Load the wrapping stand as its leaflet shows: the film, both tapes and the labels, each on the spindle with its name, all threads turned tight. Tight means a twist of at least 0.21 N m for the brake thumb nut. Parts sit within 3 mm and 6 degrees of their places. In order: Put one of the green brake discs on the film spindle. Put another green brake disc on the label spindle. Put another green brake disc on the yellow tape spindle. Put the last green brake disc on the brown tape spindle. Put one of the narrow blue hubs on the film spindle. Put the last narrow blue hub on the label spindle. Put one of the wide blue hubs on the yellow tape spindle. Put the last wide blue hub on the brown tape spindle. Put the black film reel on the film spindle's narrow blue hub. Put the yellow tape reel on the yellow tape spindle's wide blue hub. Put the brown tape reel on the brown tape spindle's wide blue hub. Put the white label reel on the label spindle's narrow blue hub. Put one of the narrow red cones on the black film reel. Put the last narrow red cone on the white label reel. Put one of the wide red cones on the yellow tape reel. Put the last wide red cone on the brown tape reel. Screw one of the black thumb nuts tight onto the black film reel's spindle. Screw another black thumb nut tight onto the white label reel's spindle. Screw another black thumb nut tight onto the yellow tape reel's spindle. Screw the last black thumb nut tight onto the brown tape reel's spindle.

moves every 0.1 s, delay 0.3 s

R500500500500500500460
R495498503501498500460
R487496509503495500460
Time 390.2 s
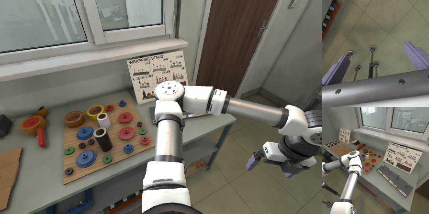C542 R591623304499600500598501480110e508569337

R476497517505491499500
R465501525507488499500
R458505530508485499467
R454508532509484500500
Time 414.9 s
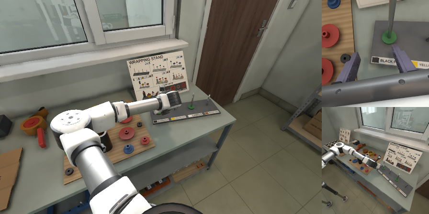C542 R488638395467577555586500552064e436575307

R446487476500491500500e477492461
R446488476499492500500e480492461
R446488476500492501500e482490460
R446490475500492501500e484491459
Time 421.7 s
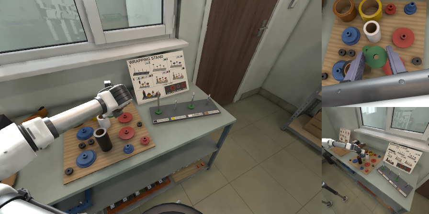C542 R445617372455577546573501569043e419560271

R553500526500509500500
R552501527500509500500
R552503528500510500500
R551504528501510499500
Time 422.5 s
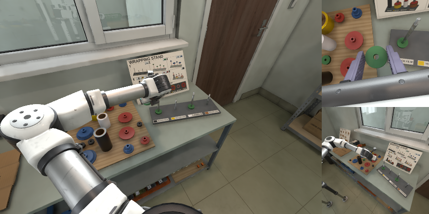C542 R486618394469577556588500548043e435562303

R546514532501510500500e531514530
R545516533501510500500
R542520534500509499500
R538521533500509499500
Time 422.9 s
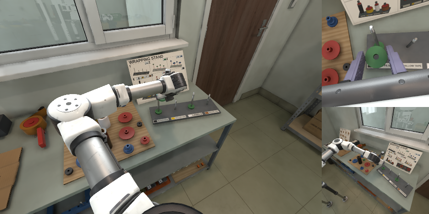C542 R505623406476577560593501536043e448566317

R529519529501508500500
R520515522501506500500
R510509512
hold
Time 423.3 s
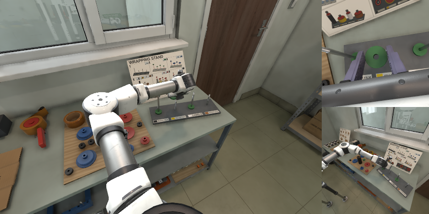C542 R520631419484577562597500525043e460572326

hold
hold
hold
R499507501
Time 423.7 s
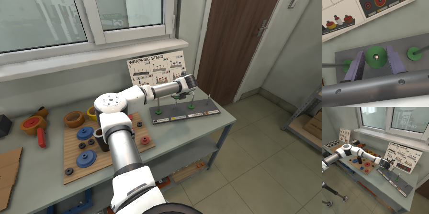C542 R523633422485577563597500522043e463574328

R498514502
R498518502
R499517501
R500515500
R500517500
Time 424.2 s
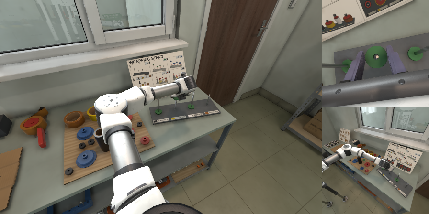C542 R522637423486577562597500522043e463576328

R500523500
R499530500e501519500
R499535500
R499535500
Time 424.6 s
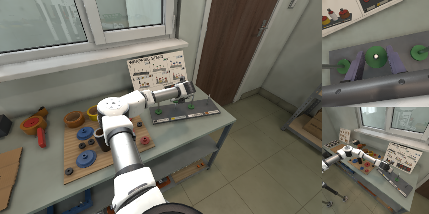C542 R522643423486577563598500522043e464580328

R499528500
R499520500500500500518
R499511500
hold
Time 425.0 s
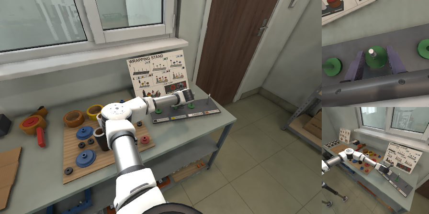C542 R522655423486577563598500522043e465586329

hold
hold
hold
hold
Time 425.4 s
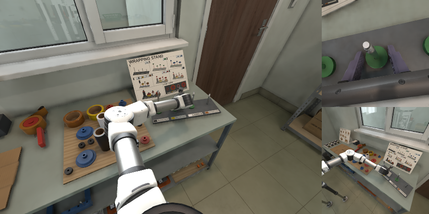C542 R522659423486577563598500522061e466588329

hold
R503493491
R504486481500500500503
R503482476
R498484477499500500500
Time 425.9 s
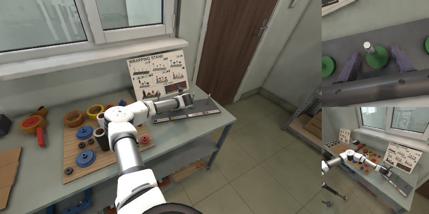C542 R522659422486577563598500522061e465587328

R488489479496500499500
R474493481494500499500
R461495480492500498500e467492479
R454495478491500498500e462493473
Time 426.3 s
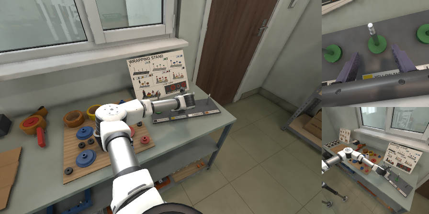C542 R522652413486578561598500522064e459582326

R450496476491500498500
R449497477491500498500
R448498478490500498500
R448497479490500498500
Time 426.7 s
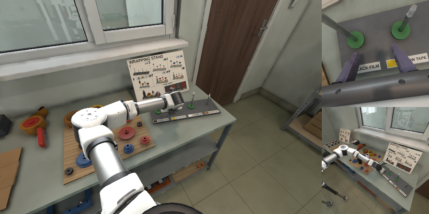C542 R505651404488584552598500522064e445580316

R448497479490500498500
R448498480490500498500
R447499481490500498500e480497472
R447500480490500498500e482501473
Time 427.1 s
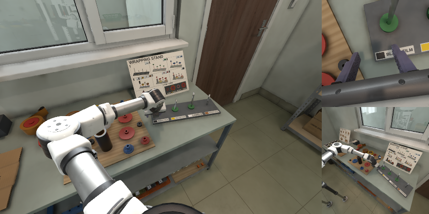C542 R484650395491591540598500522064e433576303

R447501480490500498500e484501474
R448501480490500498500e487498477
R448501481491500498500
R447501481491500498500
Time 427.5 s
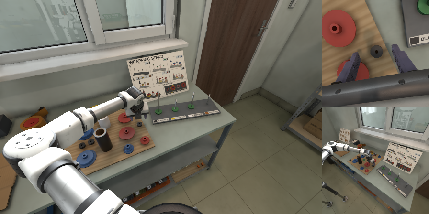C542 R463650387494596528598500522064e426575292

R447503481490500498500
R447504481490500498500
R448505481491500498500
R451505481491500499500
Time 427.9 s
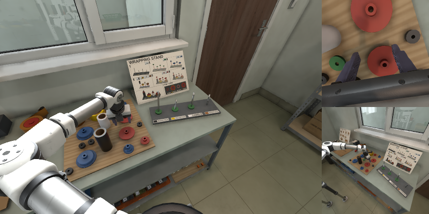C542 R442651379497599515598500522064e422575284

R459505484492500499500
R470504488494500499500
R483503493
hold
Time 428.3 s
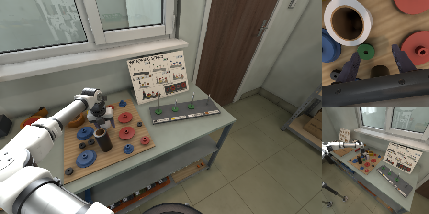C542 R423653372500600503598500522064e420576281

hold
hold
hold
hold
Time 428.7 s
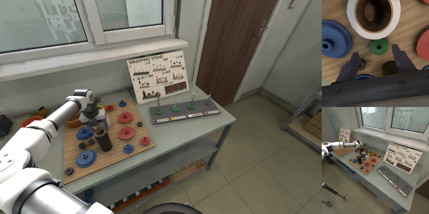C542 R418653370500600500598500522064e420577281

R502500500500503500500
R503500499500508501500
R505501498500512501500
R505501498500513500500
R504504498500510500500
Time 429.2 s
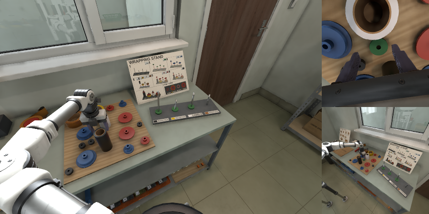C542 R419653370500600500599500517064e420576281

R502508499500506500500
R501515499500503500500
R500519500
R500519500e500521499
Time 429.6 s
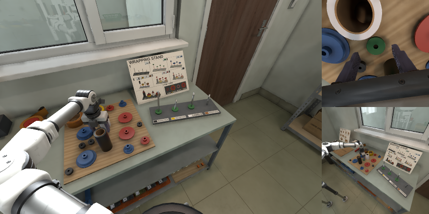C542 R420655369500600500600500503064e420577280

R500516500e501515501
R500510500e501506502
hold
hold
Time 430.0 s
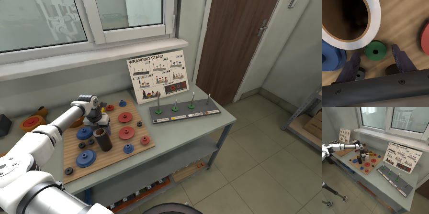C542 R421661369500600500600500502064e420582280

R500501500500500500495
hold
hold
hold
